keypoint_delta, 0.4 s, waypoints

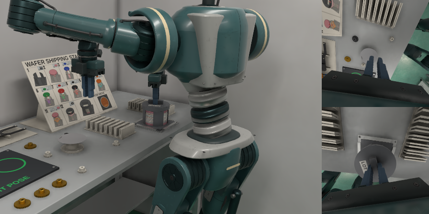R -4 428 1511, 3 100 0, 17 0 99, 15. L -241 340 1264, 0 100 -1, 87 -1 -49, 12. Base. Camera 533, 1 29 96, 100 -4 0

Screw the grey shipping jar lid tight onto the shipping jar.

R500506500502499515497499485 L500500500 B500500500
